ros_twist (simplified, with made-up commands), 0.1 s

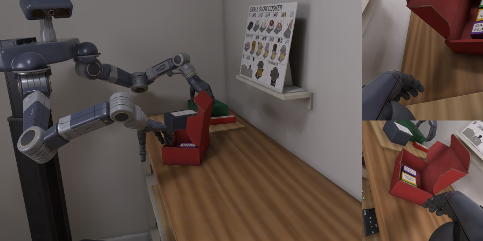R 537 -266 986, 6 17 -98, 34 93 18, 96, tips 15 -12 123, 21 105 124, 4 106 125, -13 107 122, -28 104 102. L 585 301 995, 3 14 -99, -82 58 6, 81, tips 15 2 125, 21 -95 126, 4 -95 126, -13 -96 122, -27 -95 107. Base. Camera 933 -1383 1421, -25 93 -28, 97 24 -6

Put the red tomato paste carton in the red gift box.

right_twist: {linear: {x: 0.000, y: 0.000, z: 0.000}, angular: {x: 0.00, y: 0.00, z: 0.00}}
right_gripper: {position: 0.096}
right_thumb: {thumb_x: 0.000, thumb_y: 0.000, thumb_z: 0.000}
right_index: {index_x: 0.000, index_y: 0.000, index_z: 0.000}
right_middle: {middle_x: 0.000, middle_y: 0.000, middle_z: 0.000}
right_ring: {ring_x: 0.000, ring_y: 0.000, ring_z: 0.000}
right_little: {little_x: 0.000, little_y: 0.000, little_z: 0.000}
left_twist: {linear: {x: 0.118, y: 0.212, z: 0.004}, angular: {x: 0.30, y: 0.00, z: -1.00}}
left_gripper: {position: 0.081}
left_thumb: {thumb_x: 0.000, thumb_y: 0.000, thumb_z: 0.000}
left_index: {index_x: 0.000, index_y: 0.000, index_z: 0.000}
left_middle: {middle_x: 0.000, middle_y: 0.000, middle_z: 0.000}
left_ring: {ring_x: 0.000, ring_y: 0.000, ring_z: 0.000}
left_little: {little_x: 0.000, little_y: 0.000, little_z: 0.000}
cmd_vel: {linear: {x: 0.000, y: 0.000}, angular: {z: 0.00}}
